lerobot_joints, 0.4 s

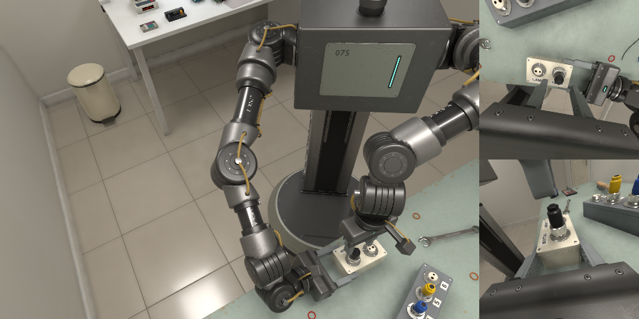R joints 76 12 -110 47 -34 79 -150, 543 -26 34, -52 81 -26, 84 54 0, 70. L joints 116 -8 -125 83 -54 30 -148, 538 -8 132, 0 0 -100, 50 -87 0, 44. Torso joints 675. Base. Camera 911 -179 885, -62 -15 -77, -14 99 -8
{"right_j1.pos": 75.6, "right_j2.pos": 12.2, "right_j3.pos": -110.4, "right_j4.pos": 46.8, "right_j5.pos": -34.2, "right_j6.pos": 78.6, "right_j7.pos": -149.8, "right_grip.pos": 63, "left_j1.pos": 116.4, "left_j2.pos": -7.8, "left_j3.pos": -125.4, "left_j4.pos": 83.1, "left_j5.pos": -53.8, "left_j6.pos": 30.4, "left_j7.pos": -147.5, "left_grip.pos": 40, "t1.pos": 674.8, "forward.pos": 0.0, "left.pos": 0.0, "turn_left.pos": 0.0}

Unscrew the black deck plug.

{"right_j1.pos": 75.3, "right_j2.pos": 11.9, "right_j3.pos": -110.7, "right_j4.pos": 46.1, "right_j5.pos": -33.9, "right_j6.pos": 79.0, "right_j7.pos": -149.9, "right_grip.pos": 54, "left_j1.pos": 113.9, "left_j2.pos": -8.3, "left_j3.pos": -126.6, "left_j4.pos": 82.1, "left_j5.pos": -52.9, "left_j6.pos": 28.6, "left_j7.pos": -147.8, "left_grip.pos": 40, "t1.pos": 674.5, "forward.pos": 0.0, "left.pos": 0.0, "turn_left.pos": 0.0}
